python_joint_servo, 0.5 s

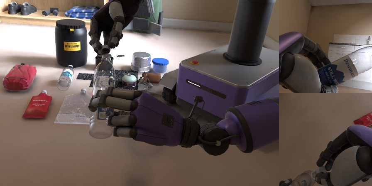R joints 96 46 -90 129 -156 81 2, 821 -163 449, 57 63 -53, 39 -77 -50, 18, tips 27 56 218, 42 98 219, 10 102 219, -18 75 98, -39 73 89. L joints 59 22 -55 64 16 33 61, 962 13 315, 33 -90 -29, -68 -1 -74, 61, tips 27 -39 217, 41 -126 219, 11 -126 218, -18 -76 98, -39 -73 89. Torso joints 17. Camera 1433 587 755, -65 -61 -45, -70 71 7
right.servo_j([1.669, 0.800, -1.577, 2.255, -2.724, 1.422, 0.034])
right.gripper.move(0.018)
right.move_thumb(0.027, 0.056, 0.218)
right.move_index(0.042, 0.098, 0.219)
right.move_middle(0.010, 0.102, 0.219)
right.move_ring(-0.018, 0.075, 0.098)
right.move_little(-0.039, 0.073, 0.089)
left.servo_j([1.029, 0.376, -0.961, 1.125, 0.284, 0.569, 1.066])
left.gripper.move(0.061)
left.move_thumb(0.027, -0.039, 0.217)
left.move_index(0.041, -0.126, 0.219)
left.move_middle(0.011, -0.126, 0.218)
left.move_ring(-0.018, -0.076, 0.098)
left.move_little(-0.039, -0.073, 0.089)
torso.move(0.017)

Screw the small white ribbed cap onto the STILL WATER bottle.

right.servo_j([1.668, 0.783, -1.575, 2.237, -2.713, 1.427, 0.031])
right.gripper.move(0.003)
right.move_thumb(0.031, 0.092, 0.206)
right.move_index(0.038, 0.082, 0.213)
right.move_middle(0.010, 0.085, 0.211)
right.move_ring(-0.017, 0.075, 0.098)
right.move_little(-0.038, 0.073, 0.089)
left.servo_j([1.030, 0.375, -0.962, 1.123, 0.284, 0.570, 1.066])
left.gripper.move(0.046)
left.move_thumb(0.030, -0.069, 0.210)
left.move_index(0.039, -0.108, 0.215)
left.move_middle(0.010, -0.114, 0.215)
left.move_ring(-0.018, -0.076, 0.097)
left.move_little(-0.038, -0.073, 0.089)
